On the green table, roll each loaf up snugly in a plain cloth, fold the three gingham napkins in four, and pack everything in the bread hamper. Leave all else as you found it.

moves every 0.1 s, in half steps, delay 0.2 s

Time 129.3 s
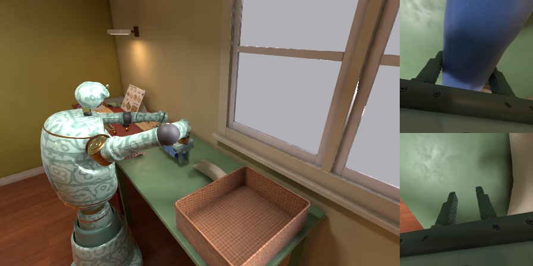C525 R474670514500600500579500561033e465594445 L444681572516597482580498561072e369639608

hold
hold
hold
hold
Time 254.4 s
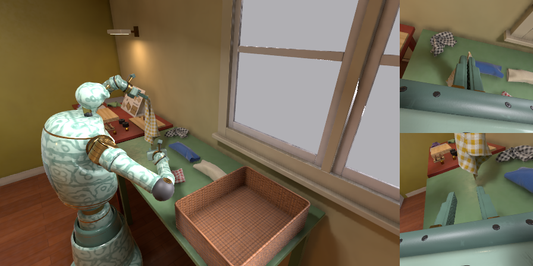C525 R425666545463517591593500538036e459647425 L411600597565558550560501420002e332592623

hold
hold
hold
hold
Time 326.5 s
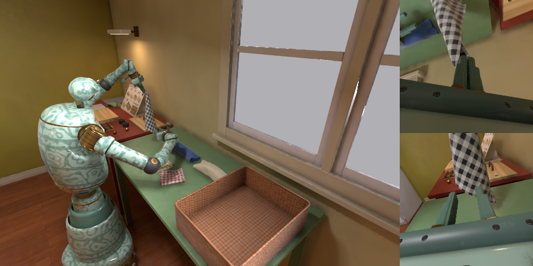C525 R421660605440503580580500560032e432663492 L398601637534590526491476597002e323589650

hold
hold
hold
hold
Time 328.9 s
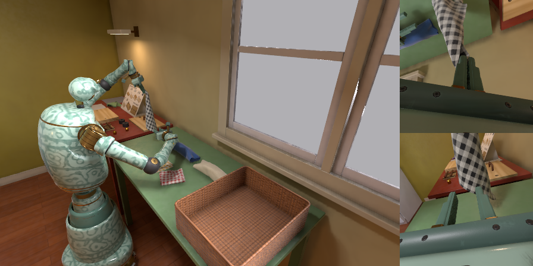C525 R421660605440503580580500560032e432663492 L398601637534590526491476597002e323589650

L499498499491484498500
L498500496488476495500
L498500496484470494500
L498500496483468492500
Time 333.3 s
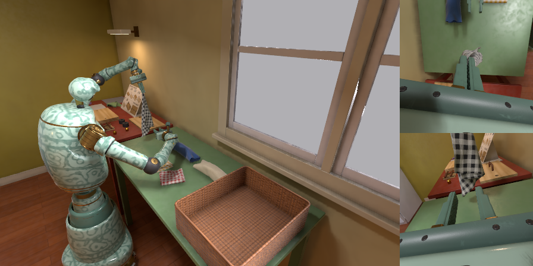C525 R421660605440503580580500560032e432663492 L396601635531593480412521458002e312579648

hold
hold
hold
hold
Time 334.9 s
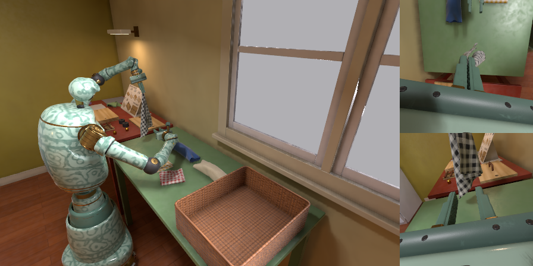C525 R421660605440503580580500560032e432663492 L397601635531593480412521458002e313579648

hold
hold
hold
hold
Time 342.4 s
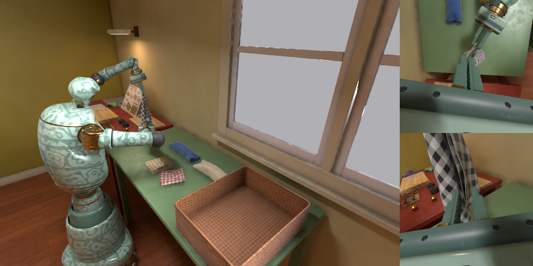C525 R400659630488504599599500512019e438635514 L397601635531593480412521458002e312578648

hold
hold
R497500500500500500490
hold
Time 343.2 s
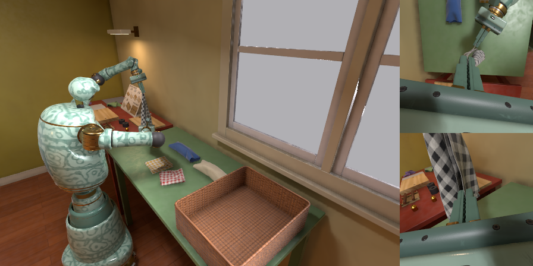C525 R400659630487504599599500513002e438635515 L397601635531593480412521458002e312578648

hold
hold
hold
hold
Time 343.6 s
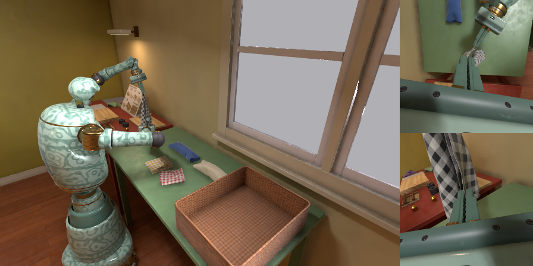C525 R400659630487504599599500513002e438634515 L397601635531593480412521458002e312578648

R503498494499498499500 L493498502506508500500
R504496490494496497500 L487500502511516500500
R505492486491494498500 L485500502514524499500
R506490481490494499500 L482498505518528501500
R508492480489494498500 L480500504520530499500
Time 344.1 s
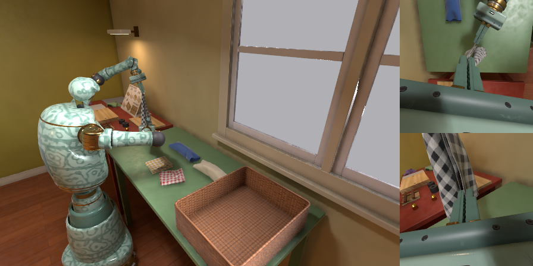C525 R400658629486506599599499514002e439633514 L395601635530594482409522464002e312578648

R506492481489492498500 L480500504520530499500
R506490481489492498500 L480500504520530499500
R505490480489494498500 L480502504518530501500
R502488480489494498500 L480502501521530501500
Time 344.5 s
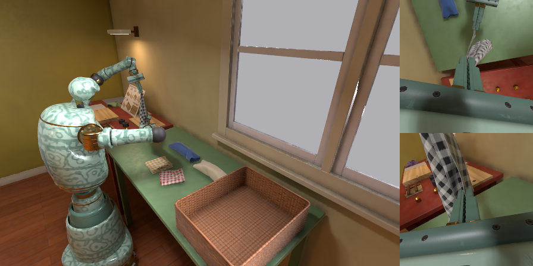C525 R402656625481514597598499519002e441625510 L391601636528595489404527488002e310579649

R502488480487494496500 L480502501520530499500
R503488479487492496500 L480502501520530499500
R502488480489492498500 L480502501520530499500
R503488479489492498500 L482502499518532501500
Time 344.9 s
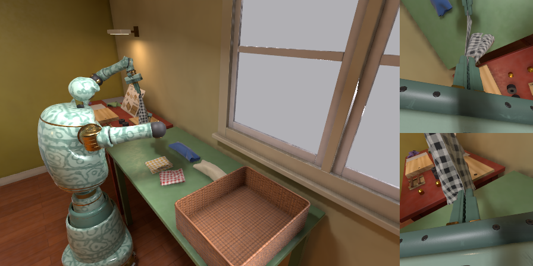C525 R402654621477522595597499524002e442615508 L387602637527596498405527514002e308580650

R502486477489492498500 L482502499520532502500
R501486479489494498500 L481504497520530499500
R501486479487494496500 L481504497520530499500
R502486477487492493500 L480502498517530502500
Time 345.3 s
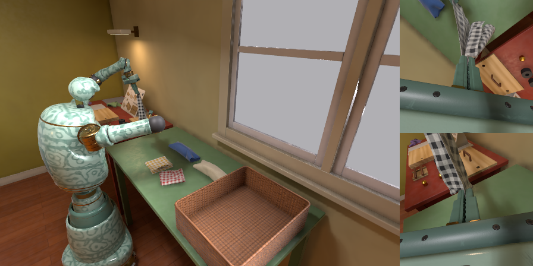C525 R403652617472531591596500529002e441607504 L383603637527596506411523540002e305581651

R501486479486492492500 L481502497516530504500
R499486477484494491500 L483504492514532505500
R498484476483494489500 L481506494513534507500e496514507
R497482473482494487500 L480506495512534508500e496514507
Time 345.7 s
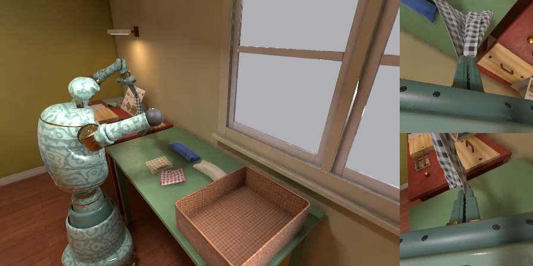C525 R403649612469541586594499534002e439596502 L380604637529595512423516561002e302583653

R497482473482494487500 L481508494512532508500e496514507
R496480472481494488500 L480506492513532507500e492510506
R496480472481494488500 L478508491513534507500
R494478471481494488500 L478508491512534508500
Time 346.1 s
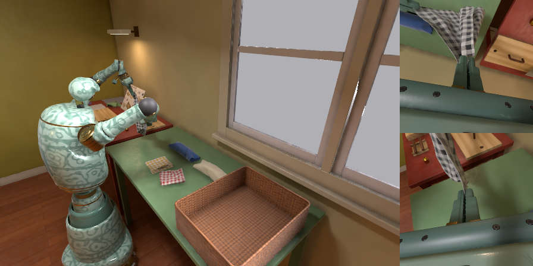C525 R403646607470554579592495539002e433582501 L376605636528595514440506580002e301586654

R493480472482494487500 L481508491512532508500
R494480471482494487500 L481510491513534507500
R492480471481494488500 L481510491513534507500
R490478472481494488500 L481510491513532507500
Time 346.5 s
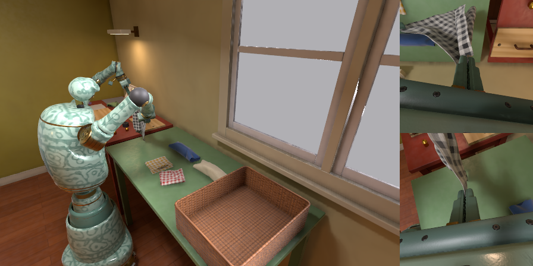C525 R402641600472567569590492543002e425569500 L371607634527595516462495592002e299588655

R490478472483494489500 L480510490512532508500e485502502
R492480473484494488500e476478491 L480510490510532507500e485504502
R492480473482494487500e480484492 L481510491512532505500e487508505
R490480475482494487500e477482495 L483512489513534507500e487506502
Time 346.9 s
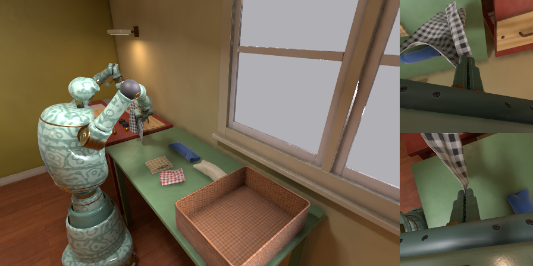C525 R400637594476578558587491548002e416560498 L367610632527595519487484598002e297589656

R489482476482496487500e477482498 L483512489512534508500e486502501
R489482476484498485500e473482500 L480512490509534508500e487504502
R489482476484498482500e469480501 L481514488507534510500
R491482478482500481500e469482501 L483516489506534511500
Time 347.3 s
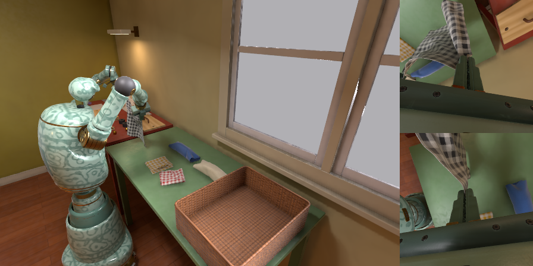C525 R398633589482587547584489553002e411556497 L363612630527594521512475596002e294591657

R489482479484500482500e472484504 L483514489506534511500e487504502
R488484478484500482500e475486504 L483516489506534508500e485504502
R488482478485500481500e475486504 L481516488506534508500
R488484478485500481500e478488507 L481518488507534510500
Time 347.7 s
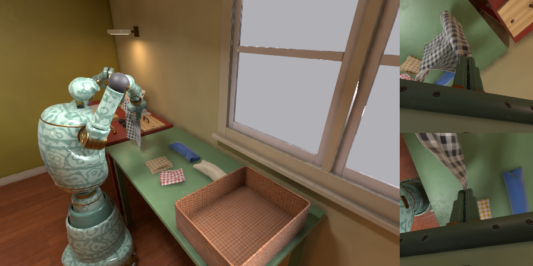C525 R396630584494593536582484555002e405552497 L359616628525595519538473588002e292592657

R489484479484500482500e478490509 L483518489507534510500
R488484481484500482500e478492512 L484518488507534510500e490506502
R486484482484500482500e481494512 L484520488506532508500e489504500
R488488484487500485500e485496511 L487514491505526507500
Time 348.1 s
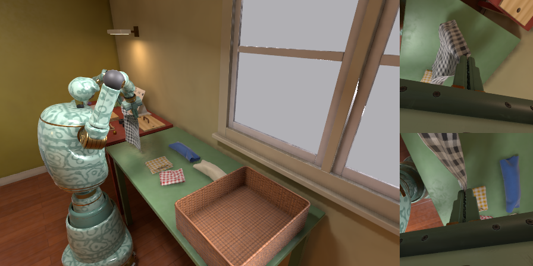C525 R393626579508597524580479557002e399550498 L356620626524596518561471574002e290595658

R492492488491500489500e490498507 L491510495503518506500
L496504496502510504500
hold
R499498499
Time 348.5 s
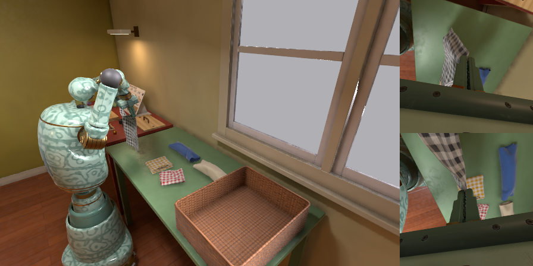C525 R391624576518597515578476559002e396549500 L353623624522596517576472559002e289596658

hold
L500500500
hold
hold
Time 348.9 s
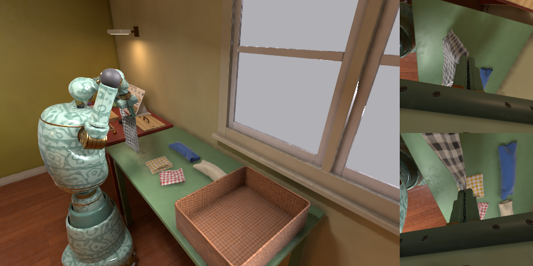C525 R391623575519597515577476559002e396549500 L353623624521596517577473558002e289596658

hold
hold
hold
hold
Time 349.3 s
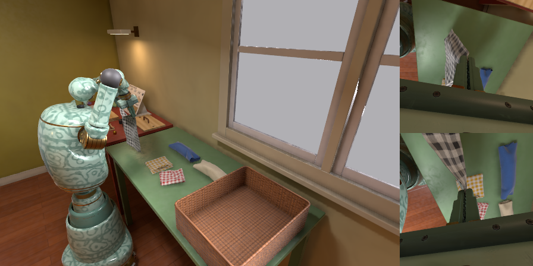C525 R391623575519597515577476559002e396549500 L353623624522596517577473558002e289596658

hold
hold
hold
hold
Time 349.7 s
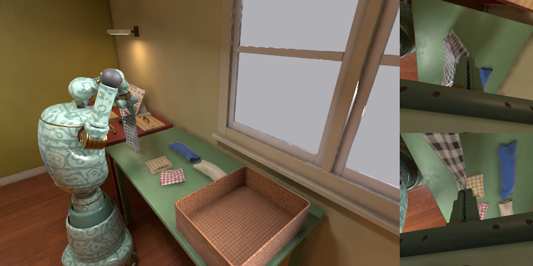C525 R391623575519597515577476559002e396549500 L353623624522596517577473558002e289596658

hold
hold
hold
hold
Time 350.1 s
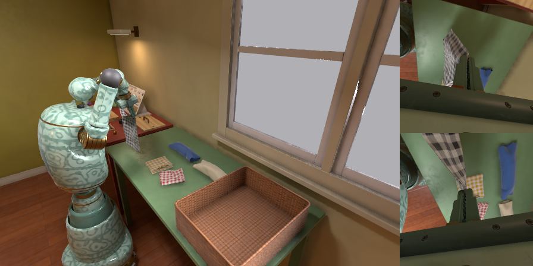C525 R391623575519597515577476559002e396549500 L353623624522596517577473558002e289596659

hold
hold
hold
hold
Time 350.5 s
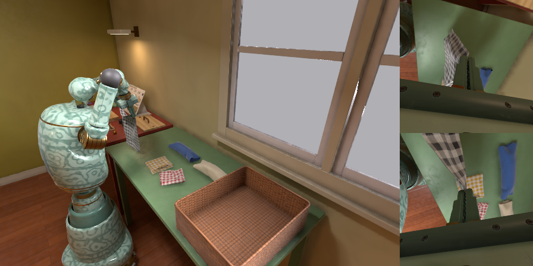C525 R391623575519597515577476559002e396549500 L353623624522596517577473558002e289596659

R503514500e514506505 L501514501
R507528498501500496500e527514509 L504528504501500499500
R513540501e535518513 L509540508
R517546505503498497500e536522517 L513548512
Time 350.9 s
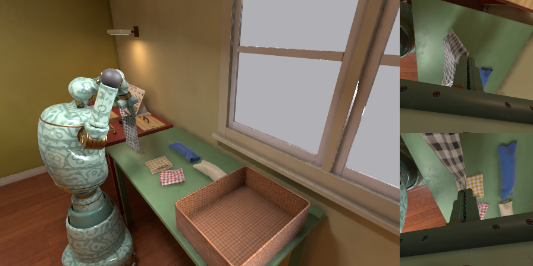C525 R391625575519597515577476559002e397549501 L353625624522596517577473558002e289597659

R522546512e541528524 L521546516
R526540519500500500500e542534528 L528540520499500501500
R532536524499500501500e544538529 L532534524497500503500
R536532525499500501500e542540528 L535532527497500503500
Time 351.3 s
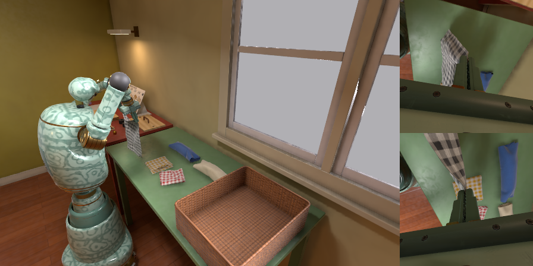C525 R395634577521596516576474559002e405554504 L356634627522596517577472558002e290604661

R535530524499500501500 L534532525497500503500
R532532524497500503500 L532534524
R532536524497500503500 L531534526499500501500
R532536524497500503500 L531534526497500503500
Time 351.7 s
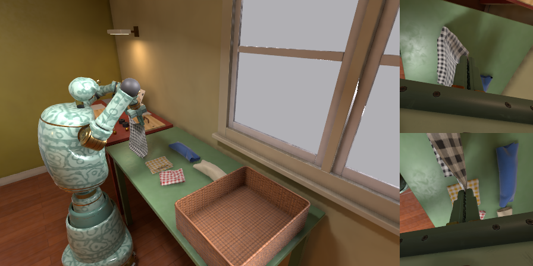C525 R403641582519597515577476559002e414562510 L364642632519597514577476559002e294610662

R532536524 L532536524497500503500
R531536523497498503500 L531536523499500504500
R531536523 L529536524499500504500
R531536523497500503500 L529536524497500503500
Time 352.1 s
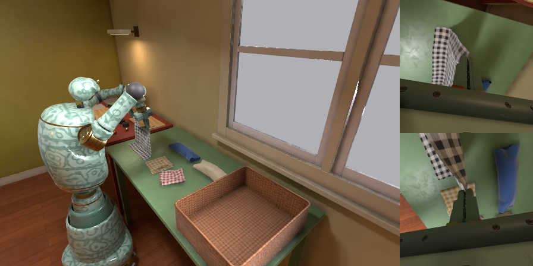C525 R410650588517598512578479559002e418568516 L371650638517598512578479559002e299616662

R531536523499500504500 L531536523497500503500
R531536523499500504500 L532536524497500503500
R532536524 L532536524
R532536524499500501500 L531536523499502501500
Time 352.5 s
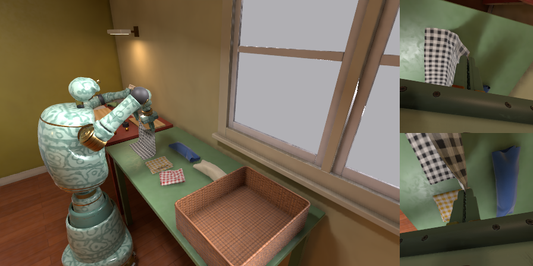C525 R417658593513599510578483560002e421576522 L378658643514599510578483560002e304621662

R531536523497500503500 L531536523497502503500
R531536523497500503500 L529536524497500503500
R531536523497500503500 L529536524499500504500
R529534521 L529534521
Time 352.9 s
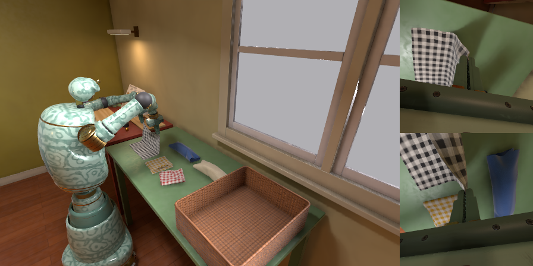C525 R424666599511599508579486560002e423584527 L385666648512599508579486560002e309627660

R525528517499498501500 L525526517499500501500
R516518512 L516518512
R506508505 L506508505
R500502500500500500500 L500502500500500500500
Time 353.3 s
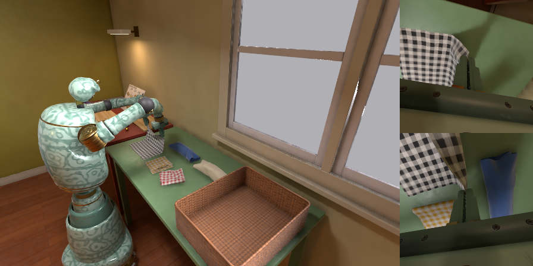C525 R430673603509599506579489560002e424592533 L391674653509599507579489560002e315631658

L499498499
hold
R500498500
hold
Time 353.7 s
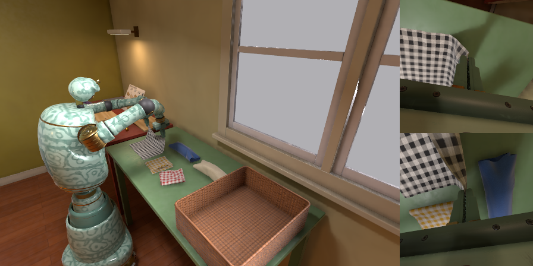C525 R431675604508599506579490561002e424594533 L392675654509599506579489560002e316632658

hold
R490498491503500497500 L490498491503500497500
R478500483505500494500 L479498484504500496500
R468498473507500493500 L469500474507500493500e466512507
R462498468507500490500 L465500470508500491500
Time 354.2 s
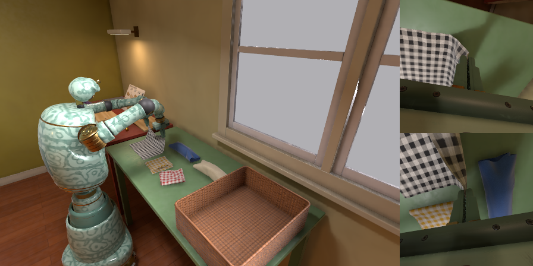C525 R431675604509599507579489560002e424593533 L392675654510599507579488560002e315632658

R462502465508500488500 L463502469507500490500
R463506466509500490500e488464486 L465506468507500490500
R463512469509500490500e486468492 L466514469508500488500
R465518468508500488500e485478502 L466520469509500490500
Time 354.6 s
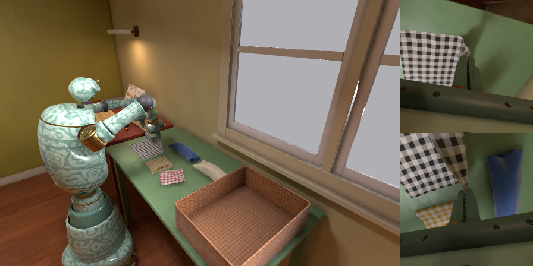C525 R423675597517598513578479559002e424586528 L384675648517598513578479559002e306634660

R466524469508500488500e494496503 L468524470509500490500
R468526470509500490500e503508503 L469526472509500490500
R468530473508500491500 L471532473508502491500
R471532476507500490500 L472534474505502491500
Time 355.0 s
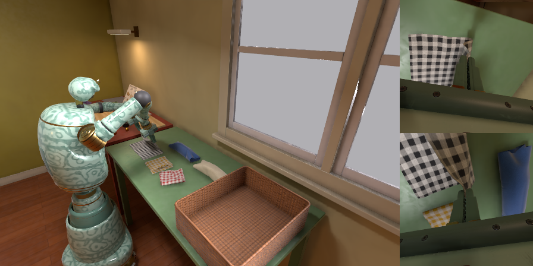C525 R416679591525595519575468557002e421581527 L377679641525595519575468558002e298637660

R472536474505500491500 L473536476505500491500
R473538476507500493500 L475536477507500490500
R475538477507500493500 L476538478507500493500
R474538478505500491500 L474540478505500494500
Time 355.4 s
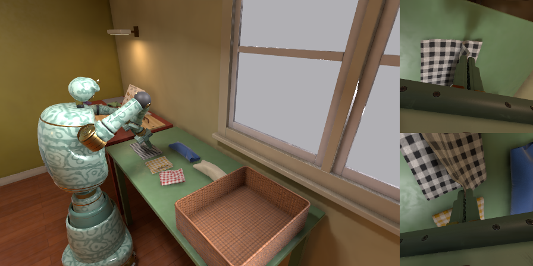C525 R409686585532592524573460556002e420584531 L371687636532592524573461556002e291641659

R474538478504500493500 L474538478505500494500
R474538478504500496500 L475538480505502494500
R479530484503500497500 L481530485
R487520488503500497500 L487520488501500499500
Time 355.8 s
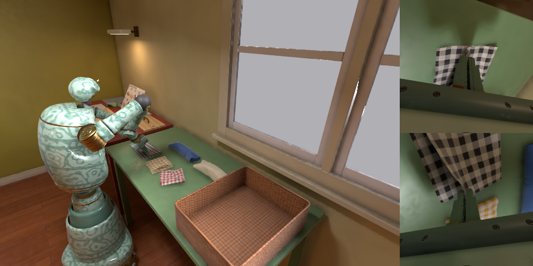C525 R404695580537589528571454554002e419590537 L366695631536589528570454554002e286647657

R494510495 L493510493
L497502497501500499500
hold
R499498499
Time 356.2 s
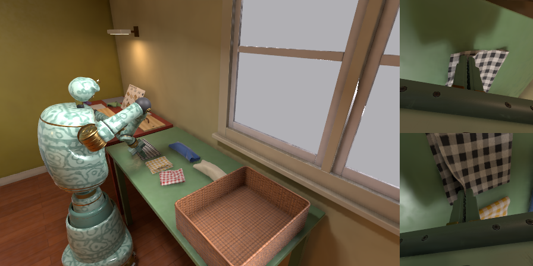C525 R401700578538587530570452553002e418594541 L363700629538588529570452553002e284649656

hold
R495500493 L497500497
R493500490500500500510 L496502496500500500510
R497498494500500500508 L499500499500500500508
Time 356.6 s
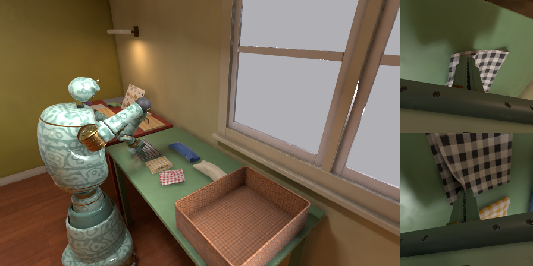C525 R400700578538588530570452553002e417594541 L363700629538588529570452553002e283649656

R503496500500500500510e493494502 L503496503500500500506
R506496503e494490500 L507494504
R506496505500500500509e499496499 L507494504500500500509
R506494505e500498497 L504494504
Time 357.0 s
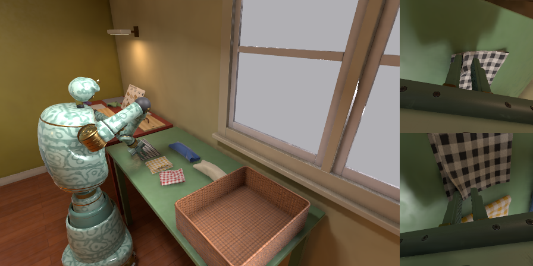C525 R400700577538588530570452553017e417593541 L363700629538588529570452553018e283649656

R506494503e501496496 L504494504
Re504500496
L501498501
R500500500
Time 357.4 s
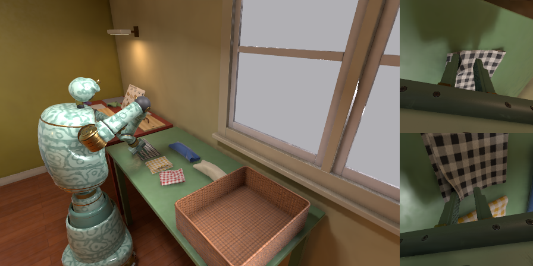C525 R402699578538588530570452553026e417592540 L364699630538588529570452553027e284649656

hold
hold
hold
R493486493499500501500 L493486496497500503500
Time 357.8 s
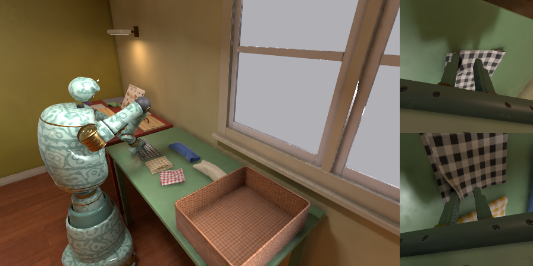C525 R402699578538588530570452553026e418593540 L364699630538588529570452553027e284649656

R487472488497500503503 L487472493492500509503
R486458482495502506500 L486458492489502515500
R492452479493506510503 L490450493488504519506
R503452476492510514500 L498448496488510522500
